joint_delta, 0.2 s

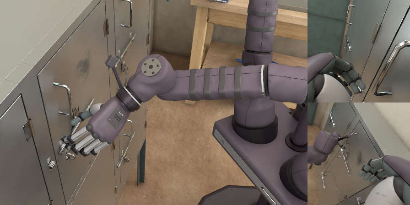R joints -11 -13 30 73 -31 98 25, 350 -224 1487, 0 0 -100, 100 0 0, 114, tips 15 -24 137, 21 109 141, 4 109 141, -13 110 136, -28 111 118. L joints -40 33 -4 87 -78 44 147, 738 -100 1257, 58 -50 -64, -65 -76 0, 35, tips 20 -14 138, 21 -64 140, 4 -64 140, -12 -65 136, -27 -68 121. Torso joints 527. Camera 870 521 1938, -36 -63 -69, -88 47 4

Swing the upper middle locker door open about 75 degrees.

L494470525484544521430495t496495501i500500500m500500500
